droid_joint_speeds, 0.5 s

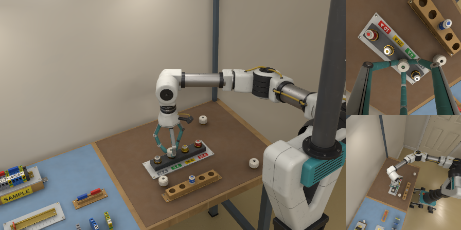R joints 82 12 -81 69 -102 93 136, 592 56 60, 0 0 -100, -16 99 0, 29, tips 0 -22 198, 19 9 199, -18 11 199. Torso joints 324. Base. Camera -414 663 1090, 69 -43 -59, -56 -83 -5

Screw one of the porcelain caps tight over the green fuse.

[0.00, 0.00, 0.01, 0.00, 0.00, 0.01, 0.14, 0.91, -0.002, -0.033, 0.013, 0.051, 0.009, 0.020, -0.030, 0.043, 0.022, 0.000, 0.000, 0.000, 0.000]
